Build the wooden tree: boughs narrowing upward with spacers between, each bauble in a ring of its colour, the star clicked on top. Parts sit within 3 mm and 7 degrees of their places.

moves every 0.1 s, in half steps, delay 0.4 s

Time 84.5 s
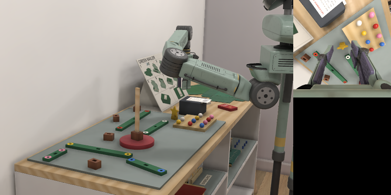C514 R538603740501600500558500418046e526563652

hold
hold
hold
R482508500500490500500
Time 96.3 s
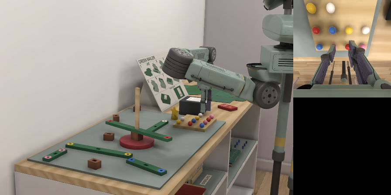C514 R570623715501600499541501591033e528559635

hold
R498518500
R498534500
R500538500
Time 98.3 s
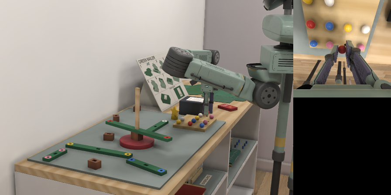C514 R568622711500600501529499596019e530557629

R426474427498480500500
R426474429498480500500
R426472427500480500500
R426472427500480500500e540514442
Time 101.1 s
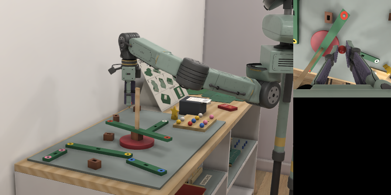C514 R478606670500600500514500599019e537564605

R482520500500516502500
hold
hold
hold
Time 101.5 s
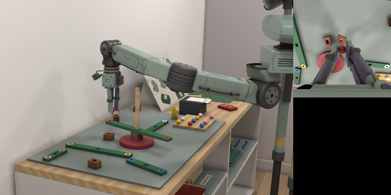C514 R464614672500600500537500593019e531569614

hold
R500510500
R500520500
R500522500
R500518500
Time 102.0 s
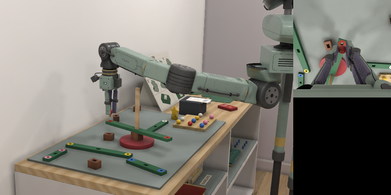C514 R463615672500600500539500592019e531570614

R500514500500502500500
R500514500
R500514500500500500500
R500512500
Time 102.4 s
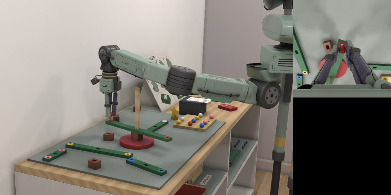C514 R463618672500600500539500592019e531572614

R500508500
hold
hold
hold
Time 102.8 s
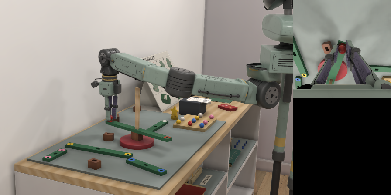C514 R463622672500600500540500592019e531573613

R503500503
R506500507
hold
R500500502500500500510
R500500500
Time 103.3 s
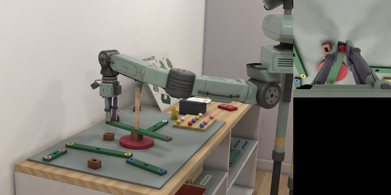C514 R463622672500600500540500592019e531573613

hold
hold
hold
hold
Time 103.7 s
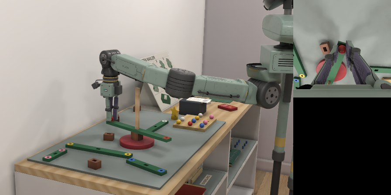C514 R464622673500600500540500592021e531573613

R502476502500496500500
R507456503500490500500
R529454510500480500500
R553466517500470500500
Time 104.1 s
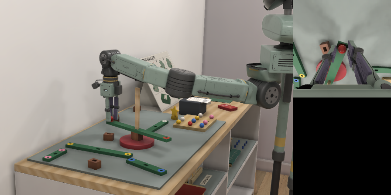C514 R464622673500600500540500592029e531573613

R577484523500466500500e516492470
R593498528500466498504
R599508531500468498500
R604510532500468498500
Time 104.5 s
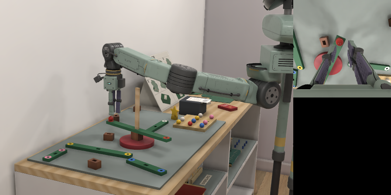C514 R470614675500600500526500597029e532568611

R601510530500468498500
R599512531502470498500
R599512531502470498500
R599512531500470498500
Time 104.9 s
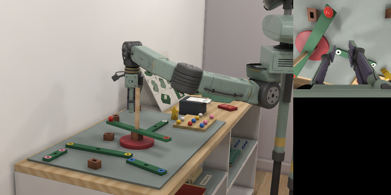C514 R491614681499600500501500600033e536567604

R602512532500470498500e502488502
R599512531502470500500e501488506
R602512532502468500500e499482513
R599512531502468498500
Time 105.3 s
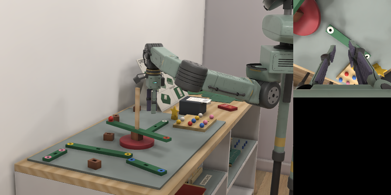C514 R513617688500600500478500598033e539563602

R595516530502468498500
R586520527500466498500
R564524520500468498500
R538526514502472498500
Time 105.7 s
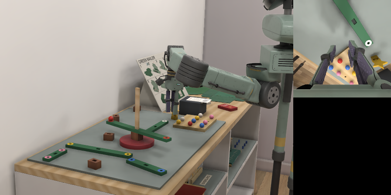C514 R536620694499600500455500590033e539559604

R516518507502484498500
hold
R500500500
R500498500500500500500
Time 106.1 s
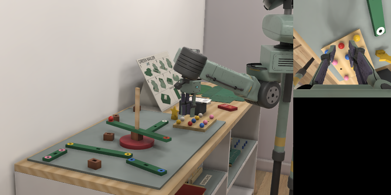C514 R550625699500600500436500576033e538554610

hold
R500504500
R500518500
R500532500
R500536500
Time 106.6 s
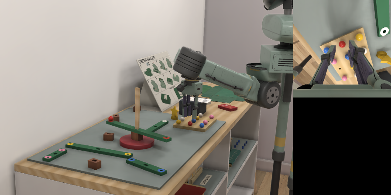C514 R550625699500600500434500575033e538554610

R500534500500500500478
R500524500e494514501
R500510500e496512501
hold
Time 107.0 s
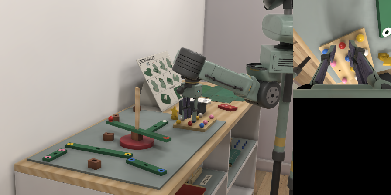C514 R550630699500600500434500575033e537556611

hold
hold
hold
hold
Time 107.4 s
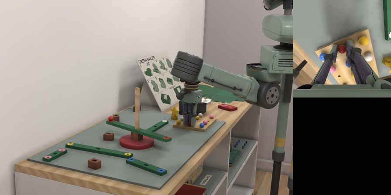C514 R550634699500600500434500575020e536559611

R500476500
R497450495
R489440468
R477444437500502500500
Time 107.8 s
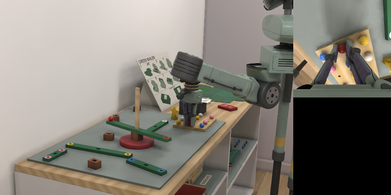C514 R550634699500600500434500575019e536558611

R468460415500504500500
R464476406e559526408
R461484400500502498500
R461486400498504498500
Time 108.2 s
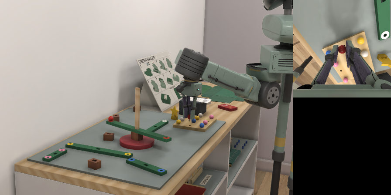C514 R548622692500600500434499576019e542555602

R463486400498504500500
R463486400
R461488400498502500500e566532446
R461488400
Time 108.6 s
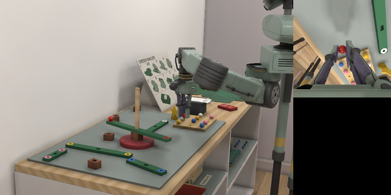C514 R539618671500600501436500577019e557561582

R461488402498502500500
R461488402498504500500e567488472
R462490404e563484477
R464492408e547498483
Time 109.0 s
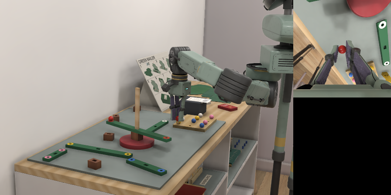C514 R531615649500600501438500578019e572568570

R473504428500502500500
R481514453498504500500
R491512478
hold
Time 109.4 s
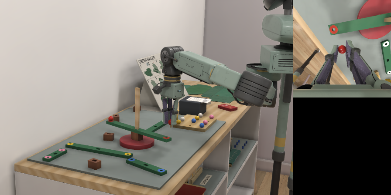C514 R523613628500600500439500579019e585567564

R500500500
hold
hold
R500510502
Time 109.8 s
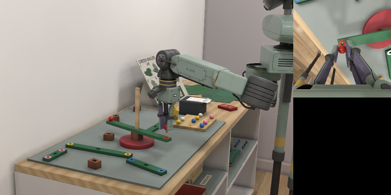C514 R520615621500600500440500580019e587569563

R500520502
R500520500
R500518500
R500516500
R500514500
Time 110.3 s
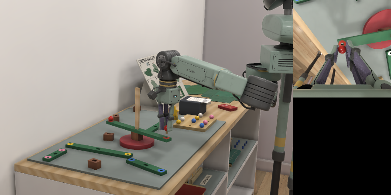C514 R520617622500600500440501580019e587570563

R500512500
R500512500
R500508500
hold
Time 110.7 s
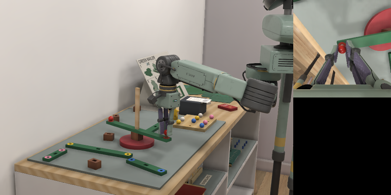C514 R520620622500600500440500580019e587572562

hold
R500500500502500500510
hold
hold
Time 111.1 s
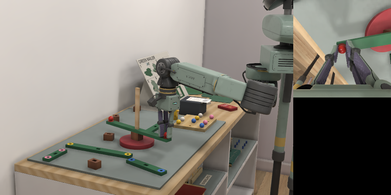C514 R520622622500600500440500580019e587573562

hold
hold
hold
R498476500500496500500
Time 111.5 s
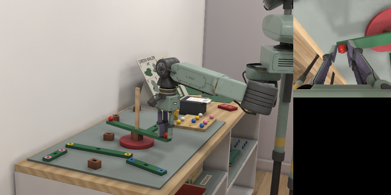C514 R520622622500600500440500580029e587573562

R492454502502492498500
R471452507506482492500
R443466511511474487500
R420486518513472487500
R407500525514472489525
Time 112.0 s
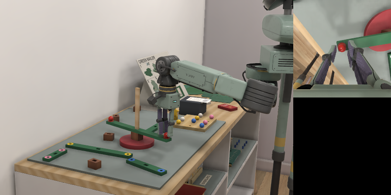C514 R520617622501600501438500578029e586570563

R405510534514472489500e413516542
R403514541514472491500
R409518550515474493500
R414518557515474493500
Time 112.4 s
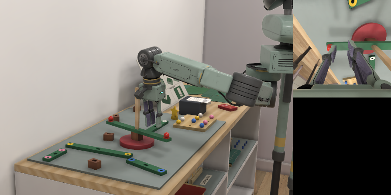C514 R504613626510599512423500564029e572568569

R416518562517474492500
R419520566517476494500
R425522568518476496500
R431524565519474496500
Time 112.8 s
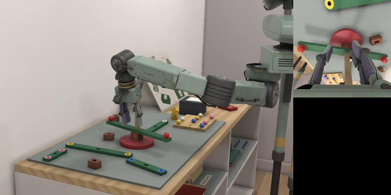C514 R484616636514596525412501547054e554572581

R450530548519476496500
R466532532516478498500
R485522514510488500500
R497508503504496501500
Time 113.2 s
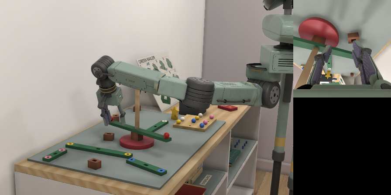C514 R467620651514590541405501530054e542578593

R500500500
hold
hold
hold
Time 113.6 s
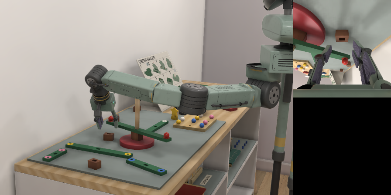C514 R463625655511586549402500521054e540583594

R500522500
R502544498
R502550498
R500542500500500500474
R500526502
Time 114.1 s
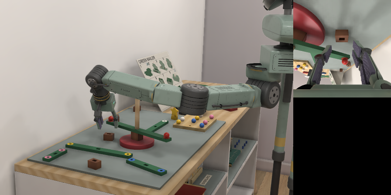C514 R463625655510587549402500521054e540584594

R500514500
hold
hold
hold
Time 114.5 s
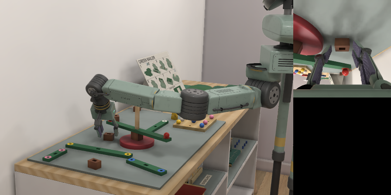C514 R463635655510587549402500521050e541588593

hold
hold
R500478500500504500500
R502452500500508500500
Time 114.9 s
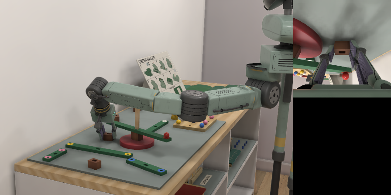C514 R463636655510587549402500521037e541588593

R505426495500512500500
R508408490500516500500
R514400489502516500500
R519398492502516500500
